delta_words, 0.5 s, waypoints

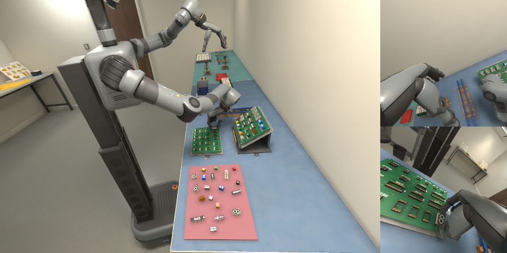R 77 618 900, -1 100 1, -95 -2 30, 12, tips 17 28 123, 25 67 125, 6 45 63, -14 43 56. L 109 187 1021, 0 100 0, -98 0 -22, 96, tips 17 13 122, 29 -106 123, 6 -107 125, -18 -107 121. Base. Camera 1509, -7 56 83, 99 12 0

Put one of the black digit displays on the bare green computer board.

R down 2 close 12t501506498i499492497m500499501r500500500 L up 1 B500500500
